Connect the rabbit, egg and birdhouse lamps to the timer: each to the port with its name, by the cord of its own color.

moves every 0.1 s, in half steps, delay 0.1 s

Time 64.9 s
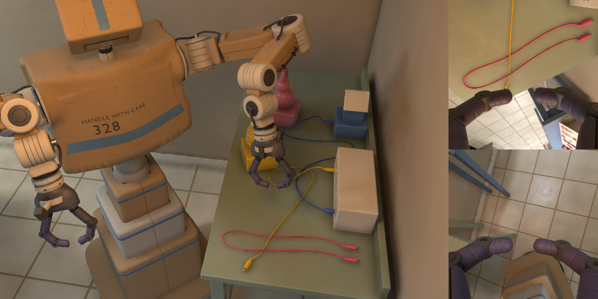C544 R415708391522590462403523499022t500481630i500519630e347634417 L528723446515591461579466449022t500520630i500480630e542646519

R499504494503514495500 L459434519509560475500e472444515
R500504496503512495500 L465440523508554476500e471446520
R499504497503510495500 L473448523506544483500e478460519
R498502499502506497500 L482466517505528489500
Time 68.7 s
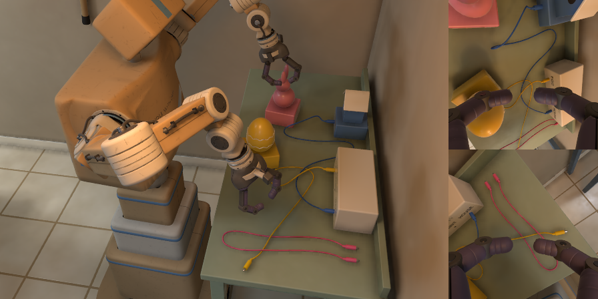C544 R530710425542590493431527433022t500481630i500519630e470635391 L547707546540591486587458474022t500520630i500480630e500634607

B510503567
B509503560
B508502555
B507502549
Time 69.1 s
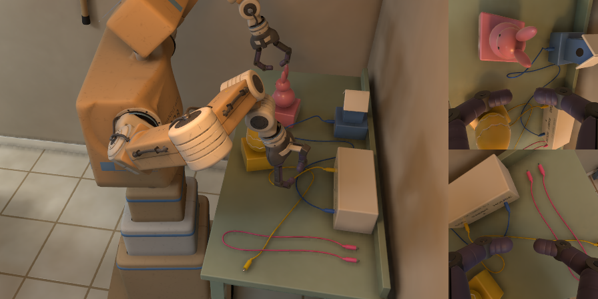C544 R548710446543590502445527421022t500481630i500519630e495635400 L542707568542591495590458491022t500520630i500480630e484634618

B506501541
B505501533
B504501525
B503501517
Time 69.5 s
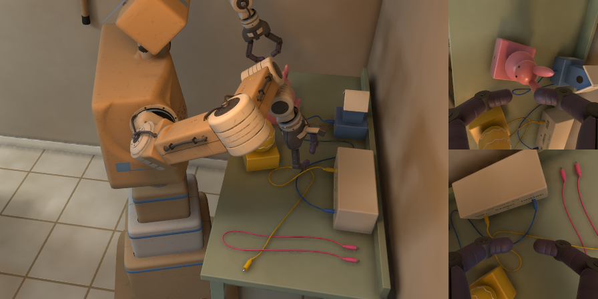C544 R557710460542590507455527415022t500481630i500519630e509635408 L536707580542591500591458502022t500520630i500480630e475634623

B501500508
hold
hold
hold
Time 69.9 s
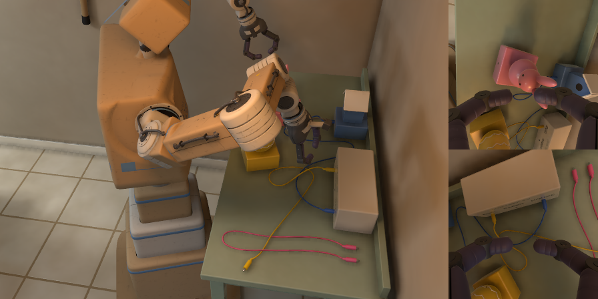C544 R558710463542590508457528414022t500481630i500519630e510635409 L535707582542591501591458504022t500520630i500480630e473634624

hold
R498500499502502501500
R504512493509516501500
R511526483519534503500
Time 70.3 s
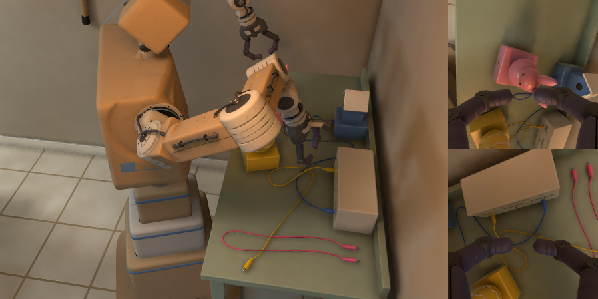C544 R558710463542590508455528415022t500481630i500519630e511636408 L535707582542591501591458504022t500520630i500480630e473634623

R517540473527550505500
R520548468532558506500
R521550466533562504500
R520550461531564503500
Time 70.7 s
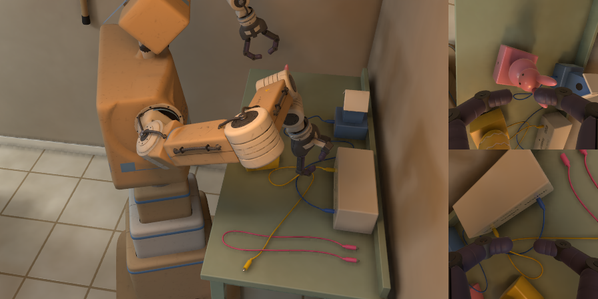C544 R563720457542590511427541445022t500481630i500519630e513646401 L535707582542591500591458504022t500520630i500480630e473634623

R519548458529564502500e501538472
R517548454527564503500
R516544451527564503500
R517540450527562503500
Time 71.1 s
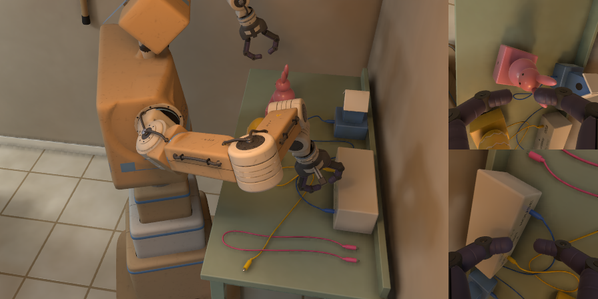C544 R567731447544589509411545496022t500481630i500519630e512654395 L535707582542591501591458504022t500520630i500480630e473634624

R519536448526562504500
R519532448525564509500
R516524451526564511500
R517518454526562514500e499512494
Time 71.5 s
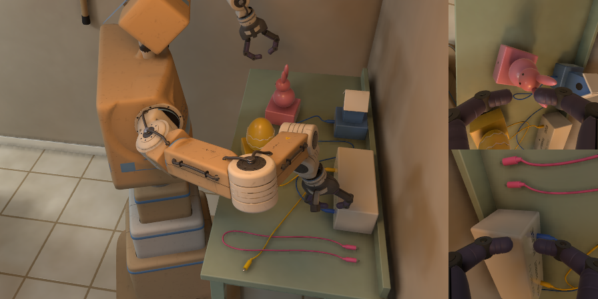C544 R572740436543590506419536546022t500481630i500519630e511661391 L535707582542591501591458504022t500520630i500480630e473634624

R518512457526564519500e505506503
R518508460525564520500e515504514
R518506464525564525500
R520506465523564527500
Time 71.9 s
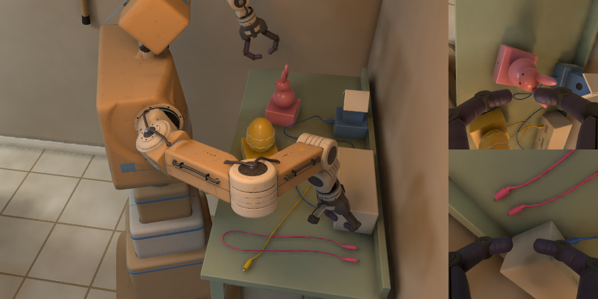C544 R576743426532595506448513584022t500481630i500519630e513662392 L535707582542591501591458504022t500520630i500480630e473634623

R520508468520562529500
R517510468517562529500
R515520472514560530500
R516530475510556530500
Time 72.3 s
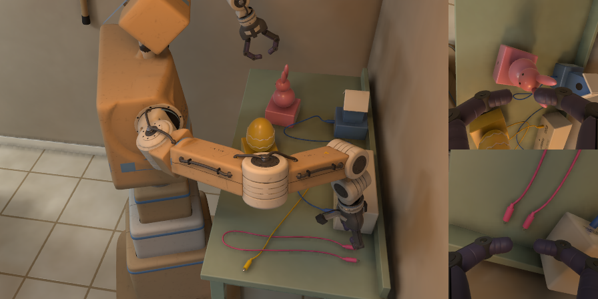C544 R580746419513599510492491599022t500481630i500519630e521665402 L535707582542591501591458504022t500520630i500480630e473634623

R512532484506538520500
R505526492502518508500
R499516494
R497504498500502500500
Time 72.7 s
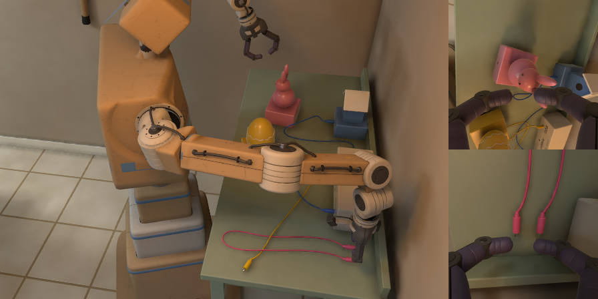C544 R582753416502599512517488598022t500481630i500519630e527671412 L536707582542591501591458504022t500520630i500480630e473634624

hold
hold
R493514500
R488530500498502499500
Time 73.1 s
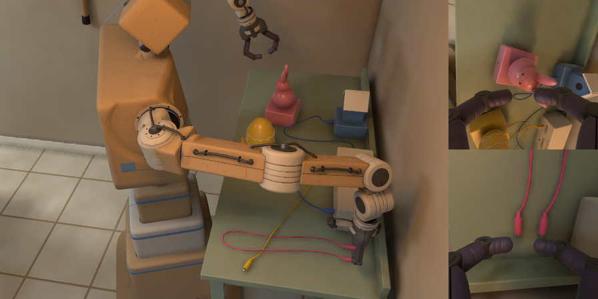C544 R583754416502599512518487598022t500481630i500519630e528672412 L535707582542591501591458504022t500520630i500480630e473634624

R488540500
R491540499
R494534501
R494528501
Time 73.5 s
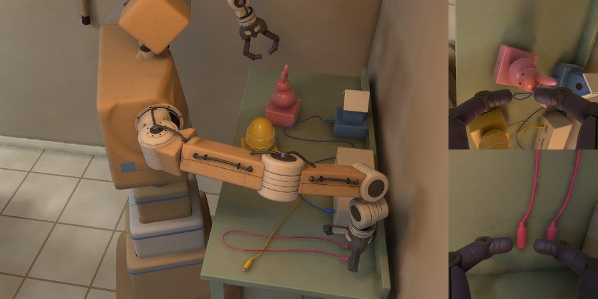C544 R581763415502599512519488598022t500481630i500519630e527677410 L535707582542591501591458504022t500520630i500480630e473634624

R497520501
R497514501
R494506501
hold
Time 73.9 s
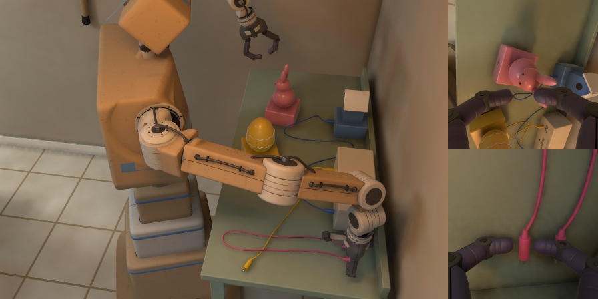C544 R581767415502599512519488598021t500481629i500519630e527679411 L535707582542591501591458504022t500520630i500480630e473634623

R496502502
hold
Rt500498502
Rt500504502i500496501
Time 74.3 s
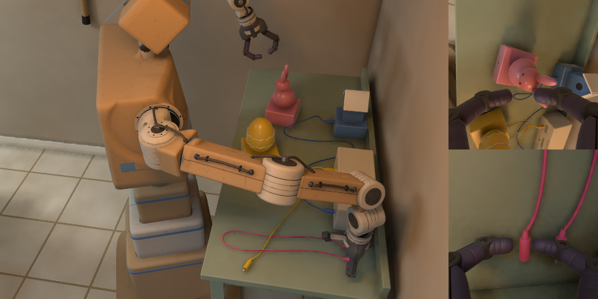C544 R581767415502599512519488598021t500481629i500519630e527679411 L535707582542591501591458504022t500520630i500480630e473634623

Rt500504501
Ri500495500
Rt500502501i500495500
Rt500502501i500495500
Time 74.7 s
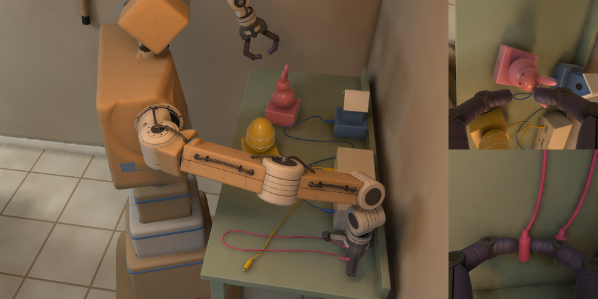C544 R581767415502599512519488597012t500485629i500514630e527679411 L535707582542591501591458504022t500520630i500480630e473634623

Rt500502501i500495500
Rt500498501i500499500
Rt500505497i500488492
Rt500513491i500477482
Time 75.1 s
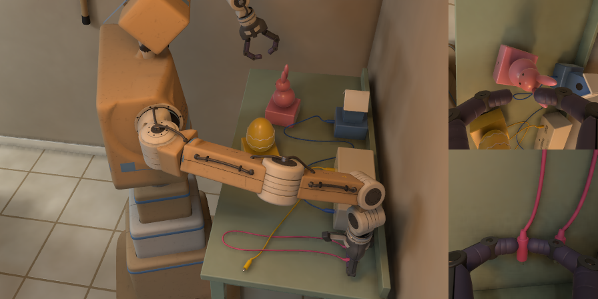C544 R581768415502599512519488598009t500486629i500511631e527679411 L535707582542591501591458504022t500520630i500480630e473634623

Rt500519487i500471476
Ri500473479
Rt500519488i500472478
hold
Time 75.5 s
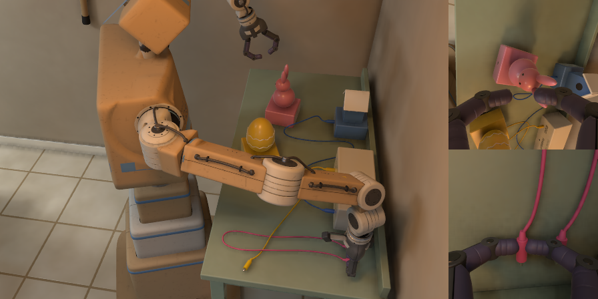C544 R581768415502599512519488598005t500488627i500509629e527679411 L535707582542591501591458504022t500520630i500480630e473634623

hold
hold
R494488501
R494480501
R494474501501500498500
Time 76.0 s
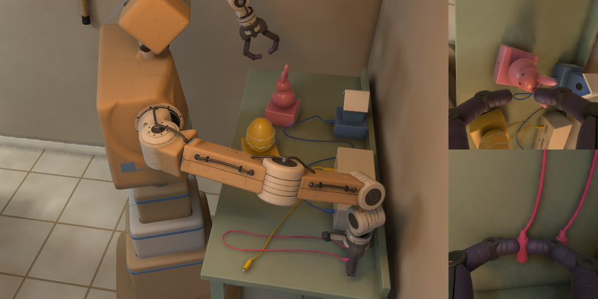C544 R581767415502599512519488598004t500489628i500510629e527678410 L535707582542591501591458504022t500520630i500480630e473634623

R492470505500500496500
R483458513501496487500
R473448521500490474500
R465448530500486462500
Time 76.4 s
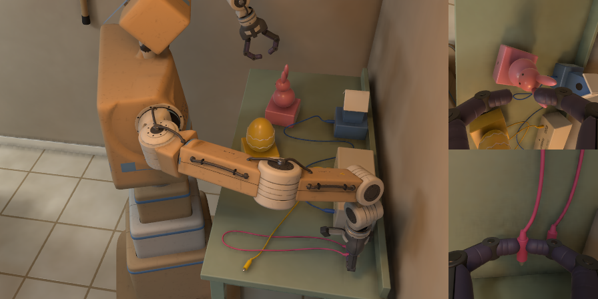C544 R579760417509599512516486598004t500489628i500510629e519673397 L536707582542591500591458504022t500520630i500480630e473634624

R459456538500484455500
R461456551499486452500
R461450565499490452500
R465448582502496463500
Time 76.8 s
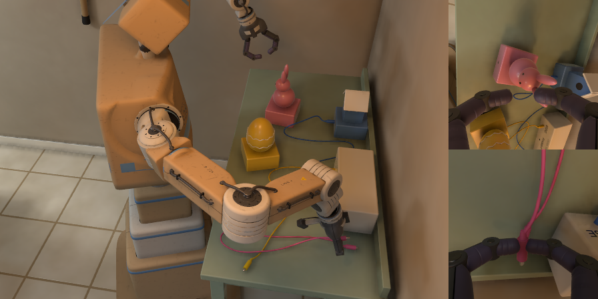C544 R573750426541590513501485599004t500489628i500510629e503674381 L535707582542591501591458504022t500520630i500480630e473634624

R477454597506502480500
R489466609509504494500
R496478611510502504500
R498486612509500508500e572474581
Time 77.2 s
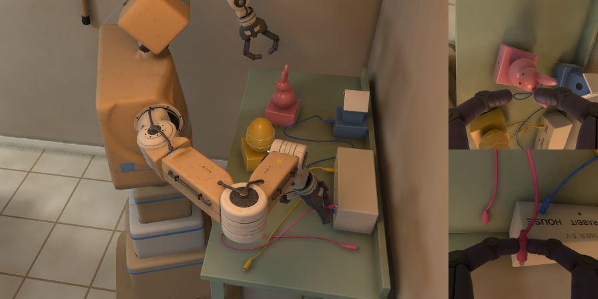C544 R569741447553583516500481598004t500489628i500510629e513671390 L535707582542591501591458504022t500520630i500480630e473634623

R498492612508500510500e566476586
R498496612508500510500e558484588
R498500612508498510500
R500500602508498510500
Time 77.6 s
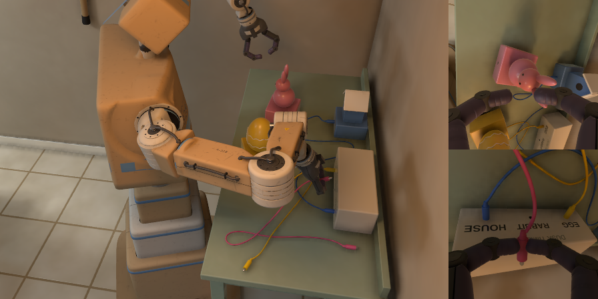C544 R569740471547586521502475597004t500489628i500510629e526667409 L535707582542591501591458504022t500520630i500480630e473634623

R499500580507498507500
R499500554507498504500
R498498522
R498498503
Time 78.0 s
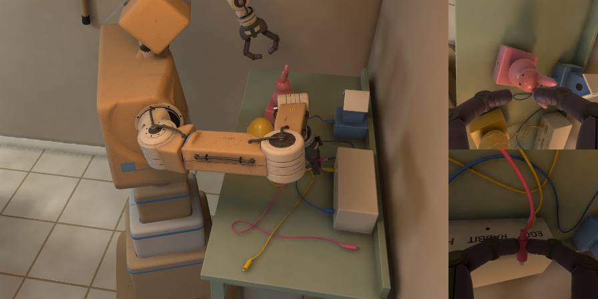C544 R569741487542587525502471596004t500489628i500510629e529668418 L535707582542591501591458504022t500520630i500480630e473634623

hold
hold
hold
hold
R499498497
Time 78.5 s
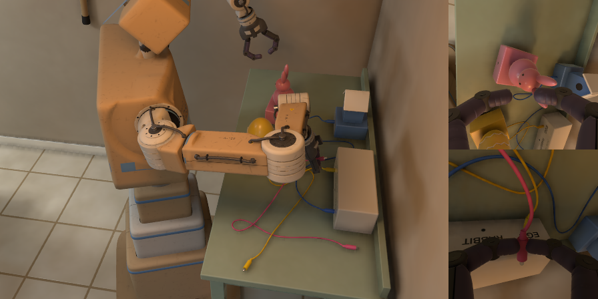C544 R569741487542587526502471596004t500489628i500510629e529668418 L535707582542591501591458504022t500520630i500480630e473634624

hold
hold
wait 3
B500503497
B499512488
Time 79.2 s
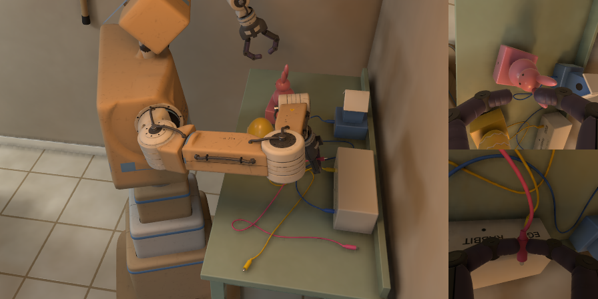C544 R570741487542587526502471596004t500489628i500510629e529668418 L535707582542591501591458504022t500520630i500480630e474634624

B498526473
B497540459
B497550448
B497557441
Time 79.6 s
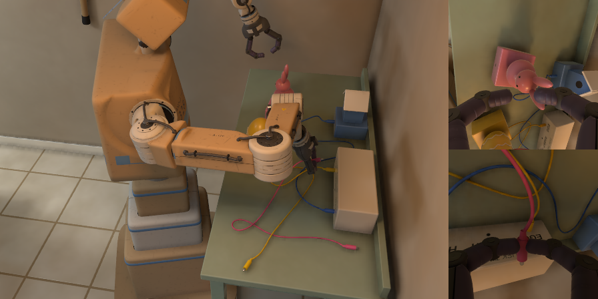C544 R564741487544587522511471595004t500489628i500510629e515668425 L539707586542591497591458495022t500520630i500480630e483634635

B498559439
B498558440
B497553446
B497544455
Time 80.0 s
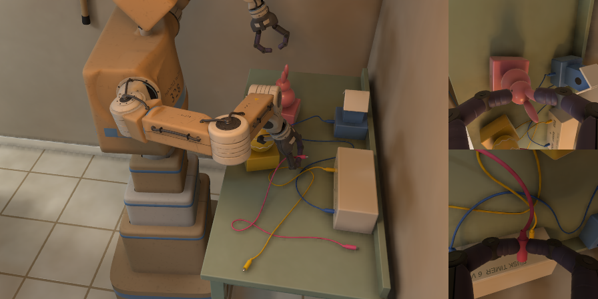C544 R554741491548587513528471591004t500489628i500510629e494668437 L547707592541591489588458479022t500520630i500480630e501634650

B498531467
B499517482
hold
hold
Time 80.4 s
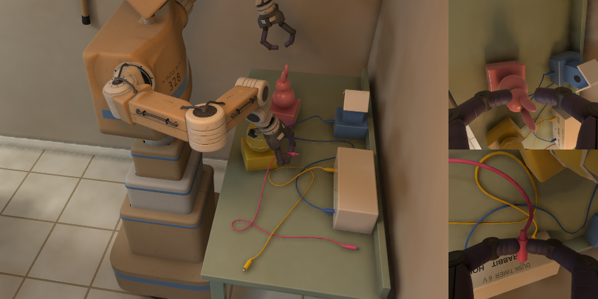C544 R549741493549587509536471589004t500489628i500510629e487668442 L551707594539591486586458472022t500520630i500480630e508634654

hold
hold
hold
hold
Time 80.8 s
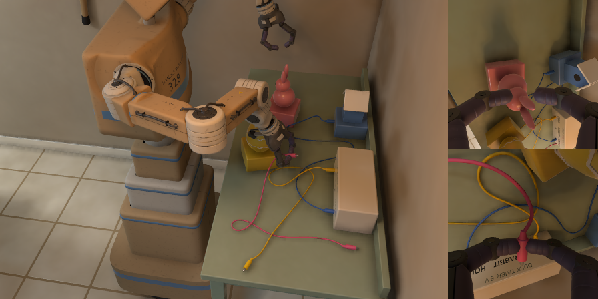C544 R549741493549587509535471589004t500489628i500510629e487668442 L551707594540591486586458472022t500520630i500480630e507634654

hold
hold
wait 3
R517486522501494503500 L508508498503514495500
R537472547501486506500 L519520493506528487500
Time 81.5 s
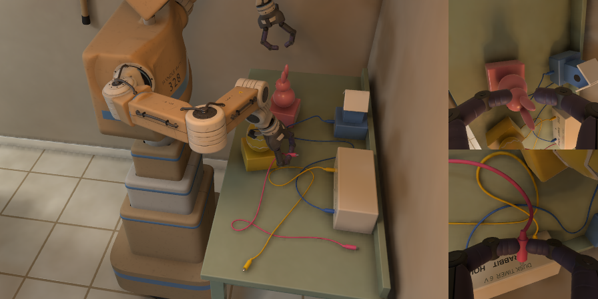C544 R550741493548587509535471589004t500489628i500510629e489668444 L551707594540591485586458470022t500520630i500480630e508635655

R549460569505482508500 L531530489510540485500
R553452588507478507500 L536534485513548482500
R543452598508478505500 L537534476514550481500
R527452604511480505500 L536534468519550481500
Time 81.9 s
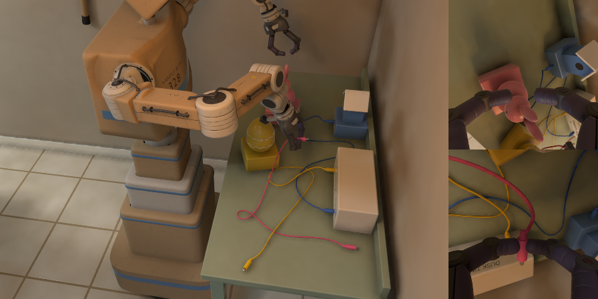C544 R561733509541589519524469592004t500489628i500510629e497663459 L559714591544587480567453442022t500520630i500480630e513641654

R493458605515486502500e517484556 L537534460521550485500
R461468603518492502500 L535532451522550490500
R437486597518496502500 L530532448522548495500e529514443
R424502591518500502500 L527534446519550500500e527514439
